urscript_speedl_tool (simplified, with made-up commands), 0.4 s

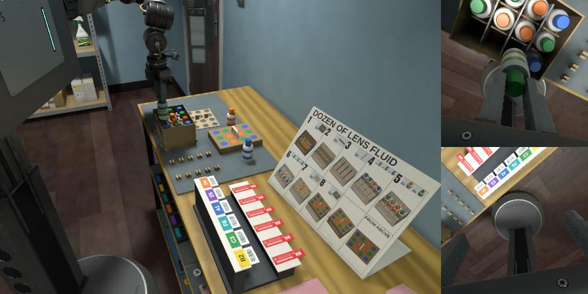R -28 168 554, 0 100 0, -9 0 -100, 110. L -219 517 1062, 0 100 0, 59 0 -80, 21. Base. Camera 730, 0 58 82, 100 -1 0

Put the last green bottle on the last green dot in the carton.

right: speedl(in_tool([0.000, 0.000, 0.000, 0.00, 0.00, 0.00]), a=5)
right: rq_move(0)
left: speedl(in_tool([-0.004, 0.002, 0.047, 0.00, 0.00, 0.00]), a=5)
left: rq_move(255)
set_base([0.000, 0.000, 0.000])
